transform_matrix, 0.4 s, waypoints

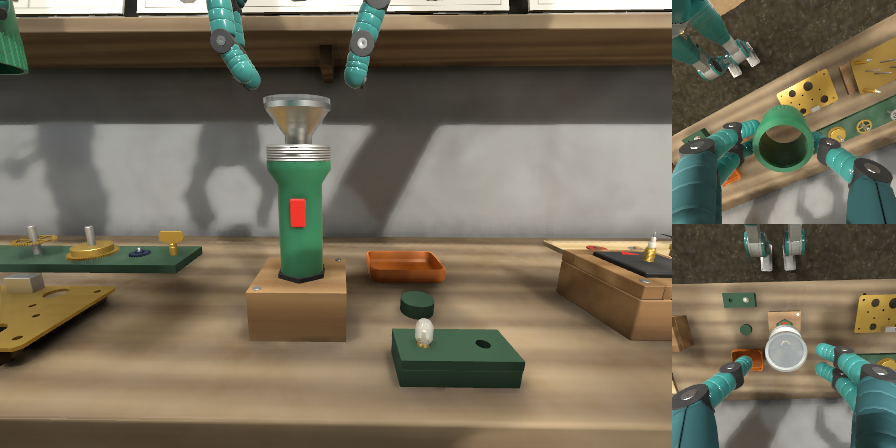R 448 28 218, 0 1 -100, -1 100 1, 69, tips 0 -44 146, 12 42 146, -12 42 146. L 401 239 248, 0 0 -100, 52 85 0, 51, tips 0 35 145, 12 -33 147, -12 -33 146. Base. Head 0 14. Camera 188 0 154, 97 0 -24, 0 -100 0
right matrix: -1.000 -0.010 -0.004 0.448 -0.010 1.000 0.006 0.028 0.003 0.006 -1.000 0.218; gripper: 0.069; thumb: 0.000 -0.044 0.146; index: 0.012 0.042 0.146; middle: -0.012 0.042 0.146
left matrix: -0.852 0.523 -0.001 0.401 0.523 0.852 -0.001 0.239 0.001 -0.001 -1.000 0.248; gripper: 0.051; thumb: 0.000 0.035 0.145; index: 0.012 -0.033 0.147; middle: -0.012 -0.033 0.146
base: 0.000 0.000 0.000
head: -0.001 0.244

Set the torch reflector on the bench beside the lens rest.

right matrix: -1.000 -0.009 -0.004 0.447 -0.009 1.000 0.007 0.028 0.004 0.007 -1.000 0.194; index: 0.012 0.043 0.146; middle: -0.012 0.043 0.146
left matrix: -0.852 0.523 -0.001 0.401 0.523 0.852 -0.001 0.239 0.000 -0.001 -1.000 0.248; gripper: 0.036; thumb: 0.000 0.012 0.140; index: 0.012 -0.016 0.143; middle: -0.012 -0.016 0.143
